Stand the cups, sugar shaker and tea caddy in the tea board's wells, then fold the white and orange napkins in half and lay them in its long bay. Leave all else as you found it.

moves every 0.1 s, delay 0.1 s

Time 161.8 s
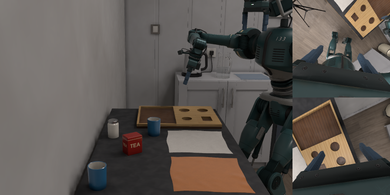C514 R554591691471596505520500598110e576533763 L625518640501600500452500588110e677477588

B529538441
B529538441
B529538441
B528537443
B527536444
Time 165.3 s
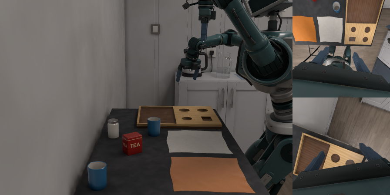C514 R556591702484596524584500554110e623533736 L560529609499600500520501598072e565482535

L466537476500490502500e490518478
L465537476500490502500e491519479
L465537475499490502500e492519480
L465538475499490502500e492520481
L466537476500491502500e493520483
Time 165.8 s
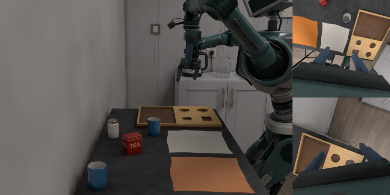C514 R556591702484596524584500554110e623533736 L542549595496600499502502600072e560492522

L466538475500491503500e494520484
L466537475500490503500e494519486
L466537476500490502500e493521488
L465538476500490502500e491528486
L465537476500490502500e491530488
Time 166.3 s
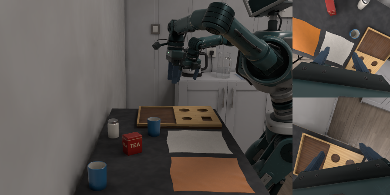C514 R556591702484596524584500554110e623533736 L525569582493600497484502599072e556503514

L465537475500490503500e492531488
L465538475499490503500e492529492
L465538476500490502500
L466537476500491502500e494525496
L466537476500491503500
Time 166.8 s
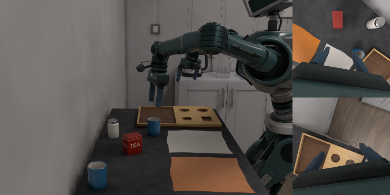C514 R556591702484596524584500554110e623533736 L507590568490599495466501594072e552518509

L466537476500490503500
L471531480500492502500
L476526484500493502500
L482518489500495502500
L488512493500497501500
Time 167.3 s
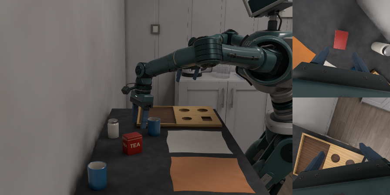C514 R556591702484596524584500554110e623533736 L491608556488599493452501588072e549528510

L494505497
L498501499
hold
hold
hold
L499511498500498500500
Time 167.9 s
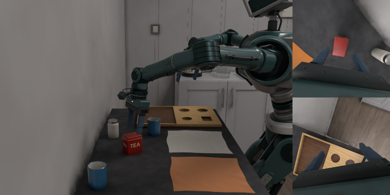C514 R556591702484596524584500554110e623533736 L488611554487599492450500586072e548530511

L498522495500497500500
L496528494
L494527495
L494524497
L495518498500500501500
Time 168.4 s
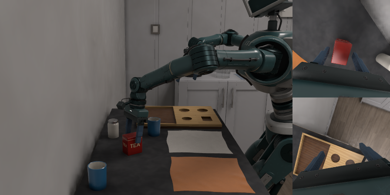C514 R556591702484596524584500554110e623533736 L487620552488599492447500585072e546534513

L497510499
L500504499
hold
hold
L500499500500500500464
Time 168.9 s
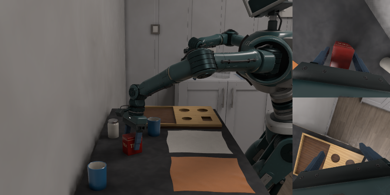C514 R556591702484596524584500554110e623533736 L486627551487599492447500585072e545537514

hold
L500500500
hold
hold
hold
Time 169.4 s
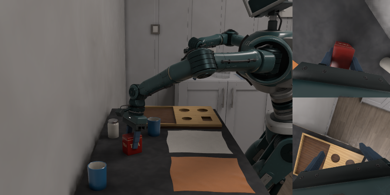C514 R556591702484596524584500554110e623533736 L486626551487599492447500585046e545537514

L501499501500501500500
L507493508500505500500
L515486515500510500500
L522480522500514500500
L526477526500517500500
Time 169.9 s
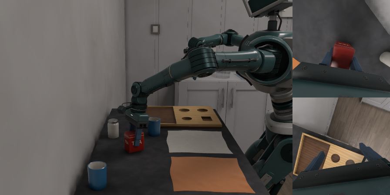C514 R556591702484596524584500554110e623533736 L489624554486599493454500589045e546535513

L528476528500519500500
L528477529500520499500
L529477530500520499500
L528479529500519500500
L528482528500519500500
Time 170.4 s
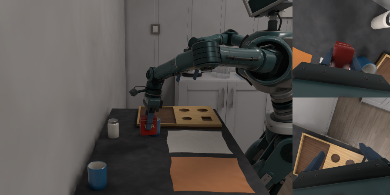C514 R556591702484596524584500554110e623533736 L501612568485599498483500599045e548529511

L529483528500519500500
L529486529500519499500e496489511
L529487529500519499500
L528490529499519500500
L528492529500519500500
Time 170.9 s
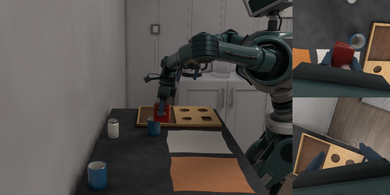C514 R556591702484596524584500554110e623533736 L518603585485599503522500598045e546524515

L529495528500519500500
L529498528500519500500
L529500529500519500500e492495524
L528502529500519499500e492495525
L529503529500520499500
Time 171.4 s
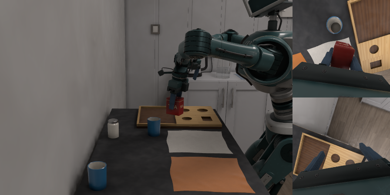C514 R556591702484596524584500554110e623533736 L532600601487599508554500584045e542522525

L529505528500519500500
L528507527500519500500
L529508528501519500500
L529509529501519500500
L529511528500519500500
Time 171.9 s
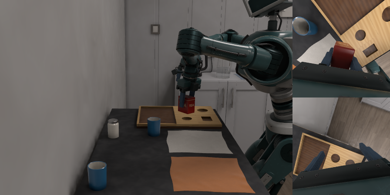C514 R556591702484596524584500554110e623533736 L547603616491599512581500559045e538522541

L529512529500519500500e498505538
L529513528500519500500
L529514528500519500500
L529514528500519499500
L527514527500518500500
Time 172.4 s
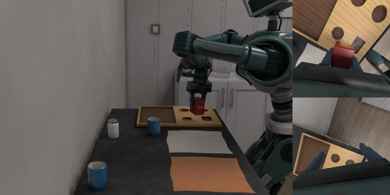C514 R556591702484596524584500554110e623533736 L563610632496599514596500527045e536526561

L525513525500517500500
L520510519501513500500
L515508514501510500500
L508504507500505500500
hold
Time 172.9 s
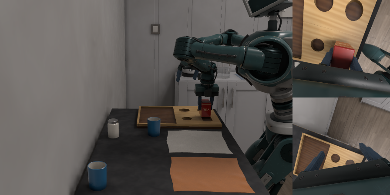C514 R556591702484596524584500554110e623533736 L574616643500599515600500502045e539532576

hold
hold
L500500500
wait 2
L500500499
L501501497
L501502496
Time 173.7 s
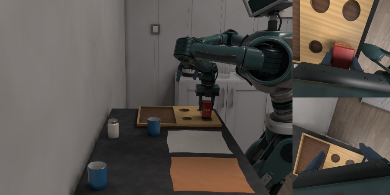C514 R556591702484596524584500554110e623533736 L575617644500599515600500499045e539533577

L501502496
L501502496501501499500
L501502496
L501502497
L501504498
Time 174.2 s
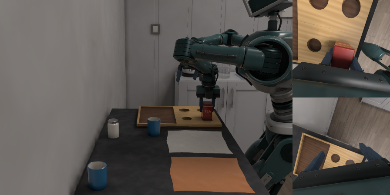C514 R556591702484596524584500554110e623533736 L576618642501599516600499498045e538533575

L500505499
L500506499
L500506500
L500506500
L500505500
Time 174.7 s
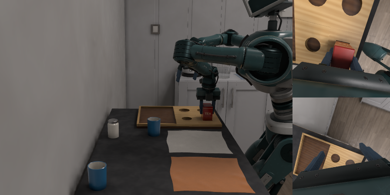C514 R556591702484596524584500554110e623533736 L576621642501599516600499498045e538535575

L500505500
L500505500
L499505500
L500500500
hold
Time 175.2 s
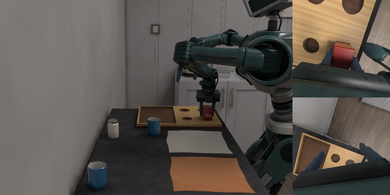C514 R556591702484596524584500554110e623533736 L576623642501599516600499498045e538536576

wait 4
L500500500500500500523
hold
hold
hold
R500500500500500500476
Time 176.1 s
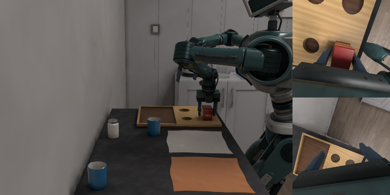C514 R556591702484596524584500554110e623533736 L576623642501599516600499498066e538536576

R495502490500496500500 L499490499
R488505476500491500500 L499475498
R482508462500487500500 L496462492
R478509453500484500500 L493456484
R476510448500482500500 L490459478500496500500
